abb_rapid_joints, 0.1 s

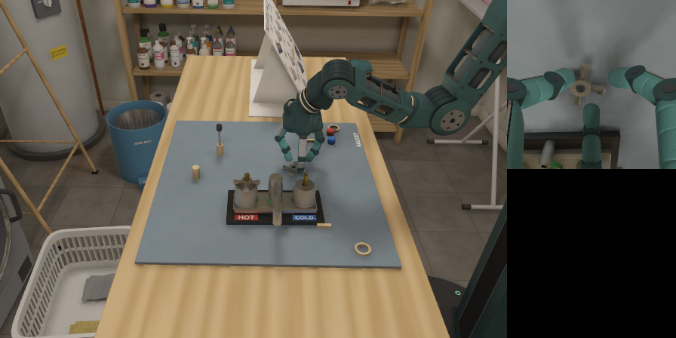R joints -20 15 101 -23 -83 -147, 497 102 41, 0 -1 -100, -95 30 0, 38, tips 0 -27 153, 24 14 153, -24 14 153. Torso joints 774. Base. Camera 390 1001 680, 19 -78 -60, -97 -25 1
MoveAbsJ [-19.5,14.7,101.5,-23.2,-82.9,-147.1], vmax, fine, tool0;
g_MoveTo 38.3;
Set_thumb [0.0,-27.3,152.5];
Set_index [23.9,13.8,152.7];
Set_middle [-23.8,13.8,152.6];
Set_torso [774.0];
Set_base [0.0,0.0,0.0];

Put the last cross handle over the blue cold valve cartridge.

MoveAbsJ [-19.6,14.2,99.8,-23.5,-80.9,-146.0], vmax, fine, tool0;
g_MoveTo 37.8;
Set_thumb [0.0,-25.9,152.6];
Set_index [22.6,12.8,152.8];
Set_middle [-22.5,12.7,152.7];
